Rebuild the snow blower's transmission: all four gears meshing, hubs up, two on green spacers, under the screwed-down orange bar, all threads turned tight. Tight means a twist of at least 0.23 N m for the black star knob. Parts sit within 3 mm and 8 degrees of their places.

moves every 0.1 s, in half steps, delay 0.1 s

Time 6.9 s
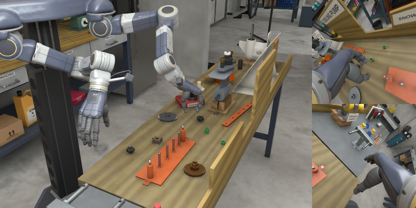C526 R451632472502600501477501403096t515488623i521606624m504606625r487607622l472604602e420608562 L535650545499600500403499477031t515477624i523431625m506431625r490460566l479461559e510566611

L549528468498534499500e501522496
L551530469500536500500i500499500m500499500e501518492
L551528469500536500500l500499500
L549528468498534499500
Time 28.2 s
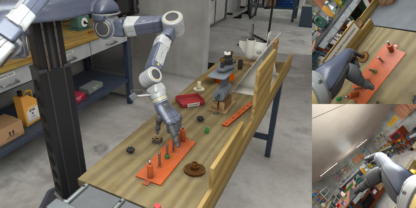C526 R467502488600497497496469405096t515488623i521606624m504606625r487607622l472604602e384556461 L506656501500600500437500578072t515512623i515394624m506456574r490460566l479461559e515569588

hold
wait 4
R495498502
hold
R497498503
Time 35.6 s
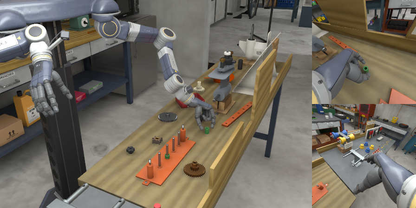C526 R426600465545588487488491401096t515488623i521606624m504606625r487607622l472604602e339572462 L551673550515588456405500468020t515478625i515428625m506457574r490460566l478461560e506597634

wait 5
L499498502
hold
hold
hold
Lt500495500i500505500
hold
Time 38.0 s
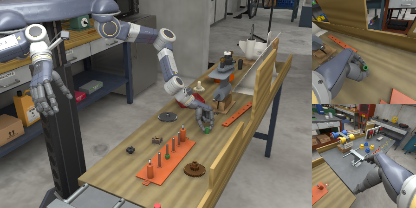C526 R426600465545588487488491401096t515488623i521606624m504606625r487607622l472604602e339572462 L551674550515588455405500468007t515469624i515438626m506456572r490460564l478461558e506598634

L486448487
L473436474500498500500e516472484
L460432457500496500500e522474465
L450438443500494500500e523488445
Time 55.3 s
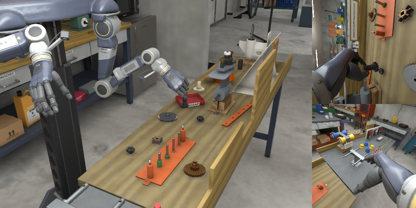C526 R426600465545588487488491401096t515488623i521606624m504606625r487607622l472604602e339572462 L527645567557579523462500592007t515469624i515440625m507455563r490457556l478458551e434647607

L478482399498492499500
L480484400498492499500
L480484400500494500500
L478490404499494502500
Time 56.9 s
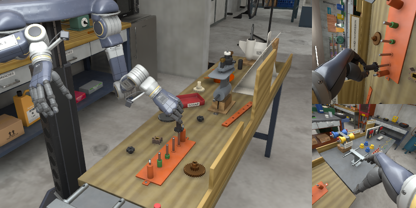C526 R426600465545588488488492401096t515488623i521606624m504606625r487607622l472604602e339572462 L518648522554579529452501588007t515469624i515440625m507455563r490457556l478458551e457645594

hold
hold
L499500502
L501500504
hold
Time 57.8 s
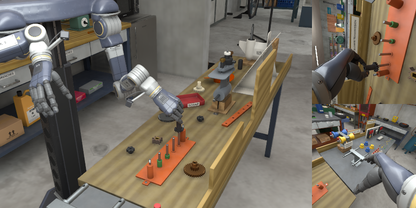C526 R426600465545588488488492401096t515488623i521606624m504606625r487607622l472604602e339572462 L518649523554579529452501588007t515469624i515440625m507455563r490457556l478458551e457645595

L499512502
L499512502
L499518502
L499524502
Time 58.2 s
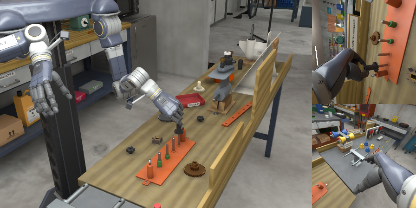C526 R426600465545588488488492401096t515488623i521606624m504606625r487607622l472604602e339572462 L518651522554579529452501588007t515469624i515440625m507455563r490457556l478458551e456646596

L499534504
L499540504
L499540502
L501536503
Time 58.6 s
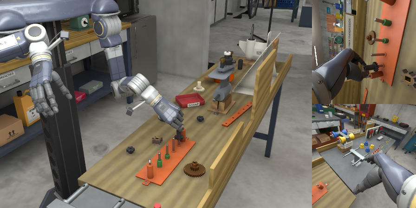C526 R426600465545588488488492401096t515488623i521606624m504606625r487607622l472604602e339572462 L518659523554579529452501588007t515469624i515439625m507455563r490457556l478458551e453646598

L501526504
L499516504
L499508502
hold
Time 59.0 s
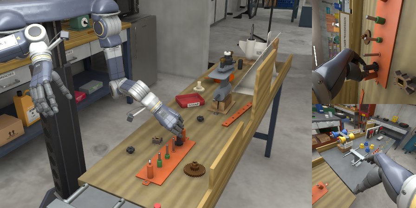C526 R426600465545588488488492401096t515488623i521606624m504606625r487607622l472604602e339572462 L518665523554579529452501588007t515469624i515439625m507455563r490457556l478458551e451647600

hold
L499500502502498501500t502489497i502511497
Lt501496499i501504499
L499498502500500500500t500501500i500499500
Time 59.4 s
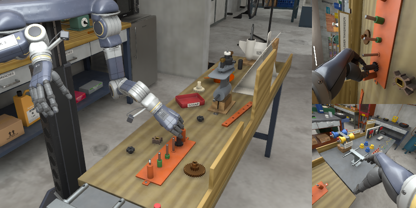C526 R426600465545588488488492401096t515488623i521606624m504606625r487607622l472604602e339572462 L518666523554579530452500588007t515469624i515439626m507455563r490457556l478458551e451647600

L499496502t500502500i500498500
L499484502t500503500i500497500
L501464504t500504500i500496500
L505444516500494500500t500508500i500491500m500502503r500500503l500501504
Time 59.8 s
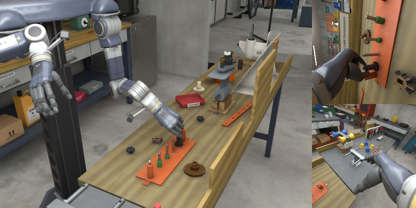C526 R426600465545588488488492401096t515488623i521606624m504606625r487607622l472604602e339572462 L518664523554579530452500588011t515471624i516436626m507455563r490457556l478458551e452647599

L509432535500488500500t500506500m500500506r500501504l500501503
L515440560500478500500m500500506r500502507l501502505
L520458583500470500500m499500506r500501504l500500503
L522482596500466500500m499501505r500499503l500500503
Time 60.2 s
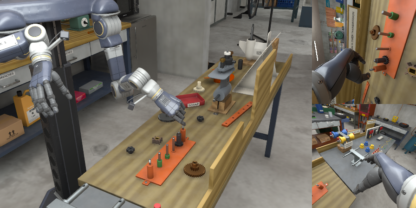C526 R426600465545588488488492401096t515488623i521606624m504606625r487607622l472604602e339572462 L520651530551579535444500583022t515478624i516428626m507455568r490459560l478460554e454646597

L522498601500466500500m500501504r500500502l500500502
L520506600500468500500m500500502r500500502
L520506600500468500500m500500501l501500501
L520506602502466501500r500501501l501500501
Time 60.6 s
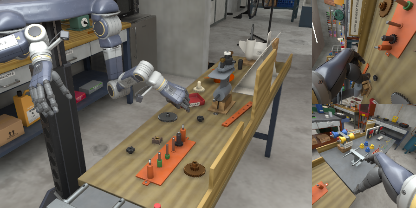C526 R426600465545588488488492401096t515488623i521606624m504606625r487607622l472604602e339572462 L525650552541579546425500566022t515479624i516427626m506457574r490459564l478460558e448647602

L520508602502468501500r500501501
L522506601501468498500r500501501
L520506600500468500500l500501501
L520506602500468500500
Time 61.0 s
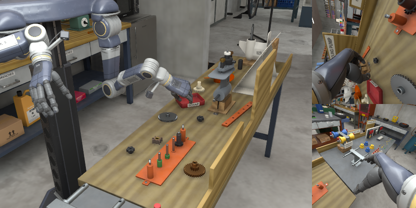C526 R426600465545588488488492401096t515488623i521606624m504606625r487607622l472604602e339572462 L529651575528579555411500545022t515479624i516427626m506457574r490460566l479460559e442647605

L520508602500468500500
L522506601500468500500
L522506603503468499500
L522506603503468499500
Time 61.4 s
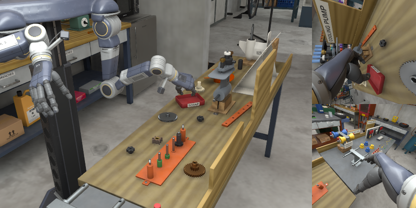C526 R426600465545588488488492401096t515488623i521606624m504606625r487607622l472604602e339572462 L533653598513579559402500521022t515479624i516427626m506457574r490460566l478461560e441647605

L520506602500468500500
L520506602500468500500
L522506603501468498500
L524506601501468498500e544496500
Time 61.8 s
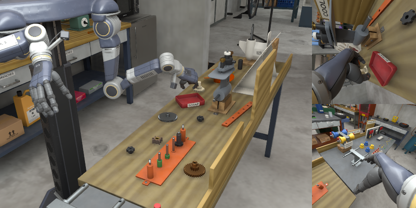C526 R426600465545588488488492401096t515488623i521606624m504606625r487607622l472604602e339572462 L537655621498579561400500496022t515479624i516427626m506457574r490460566l478461560e445647604

L529506601500468500500e556494504
L536506599500468500500
L543506595500468500500
L548506593501468498500
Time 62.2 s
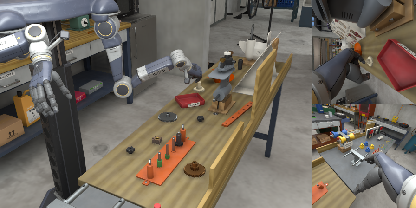C526 R426600465545588488488492401096t515488623i521606624m504606625r487607622l472604602e339573462 L543656643482579559404500471022t515479624i516427626m506457574r490460566l478461560e457646604

L550506587503468499500
L547506573502474501500
L537506557501480498500
L522510535501488498500
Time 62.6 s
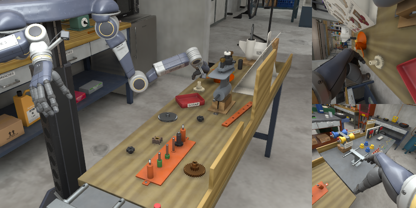C526 R426600465545588488488492401096t515488623i521606624m504606625r487607622l472604602e339573462 L554658664467579552415499448022t515479624i516427626m506457574r490460566l478461560e477638608

L510514514501496498500
L503510503
L500504500
L498502499500500500500
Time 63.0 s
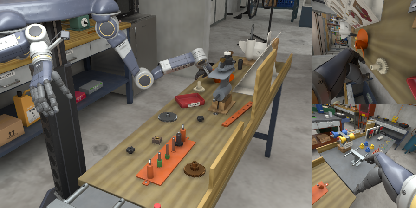C526 R426600465545588488488492401096t515488623i521606624m504606625r487607622l472604602e339573462 L557661667466579551417500444022t515479624i516427626m506457574r490460566l478461560e479637608

hold
hold
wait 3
L496500499
hold
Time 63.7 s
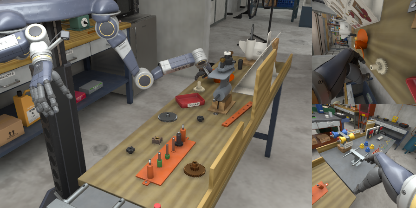C526 R426600465545588488488492401096t515488623i521606624m504606625r487607622l472604602e339572462 L557661667466579551417500444022t515479624i516427626m506457574r490460566l478461560e479638608

hold
hold
L497512501
L497526501
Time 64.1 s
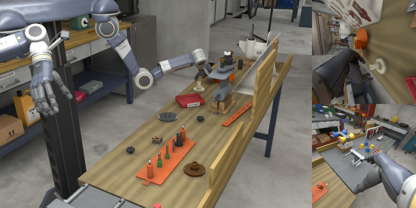C526 R426600465545588488488492401096t515488623i521606624m504606625r487607622l472604602e339572462 L557661667466579551417500444022t515479624i516427626m506457574r490460566l478461560e479638608

L497532501
L497528501
L497516501
hold
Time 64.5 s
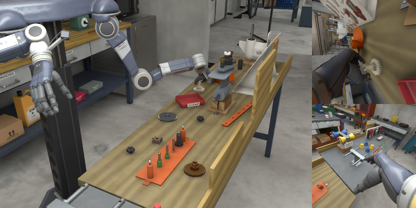C526 R426600465545588488488492401096t515488623i521606624m504606625r487607622l472604602e339573462 L556668667466579551417500444022t515479624i516427626m506457574r490460566l478461560e477638608

hold
L498498499t500496500i500506500
Lt500495500
Li500507499
Lt500496500i500507499
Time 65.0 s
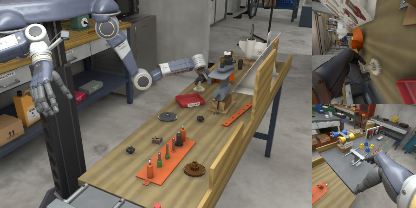C526 R426600465545588488488492401096t515488623i521606624m504606625r487607622l472604602e339573462 L556668667466579551417500444015t515475624i516432626m506457574r490460566l478461560e477639608

Lt500496500
Lt500496500i500504500
Lt500496500i500504500
Lt500501500i500502500
Lt500496499i500503499
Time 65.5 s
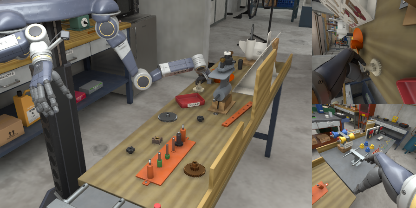C526 R426600465545588488488492401096t515488623i521606624m504606625r487607622l472604602e339573462 L556668667466579551417500444008t515471625i516438625m506457574r490460566l478461560e477639608

Lt501491498i501507498m500500497r500500498l501499498
Lt501489497i501508497r500500497
Lt500489497i501509497m500500497r500500497l501499497
Li501510497m500500497r500500497
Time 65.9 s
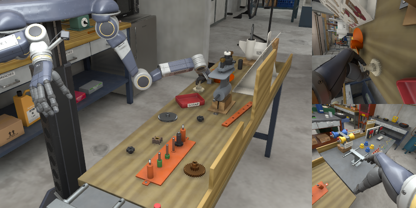C526 R426600465545588488488492401096t515488623i521606624m504606625r487607622l472604602e339573462 L556668667466579551417500444007t516470624i516439625m506456572r490460564l479460558e477639608

Lm500500497r500500497l500500498
Lm500500497r500500497l500500498
L497496501
L498482499m500500497r500499497l500499498
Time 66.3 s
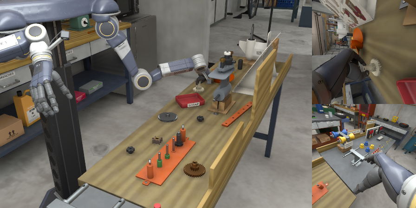C526 R426600465545588488488492401096t515488623i521606624m504606625r487607622l472604602e339573462 L556668667466579551417500444006t515469624i515439625m506456568r490460561l479460555e477639608

L498466495500502500500
L493448478500506500500m500500497r500499498l500499498
L485438459500512500500
L471444437500516500500m500499498r500499498l500499498
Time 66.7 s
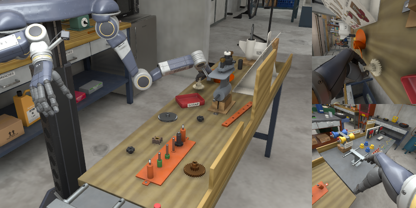C526 R426600465545588488488492401096t515488623i521606624m504606625r487607622l472604602e339572462 L556661665467579552416500446006t515469624i515439625m506456565r490459558l478459553e477639607

L458458420500520500500
L449474415500522500500
L445486413499522502500r499498499
L446490412499522502500
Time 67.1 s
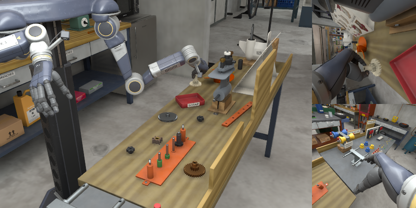C526 R426600465545588488488492401096t515488623i521606624m504606625r487607622l472604602e339572462 L548652648476579557408501460007t515469624i515439625m506455563r490458556l478458551e467643603

L448490410500520500500
L455490408500520500500
L461490404499522502500
L468492402499522502500
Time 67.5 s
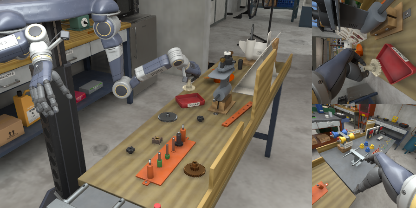C526 R426600465545588488488492401096t515488623i521606624m504606625r487607622l472604602e339572462 L537649625487579560402501478007t515469624i515439625m506455563r489457556l478458551e451647602

L473492402499520502500
L474490402499520502500
L476490403500522500500
L477490401498522499500
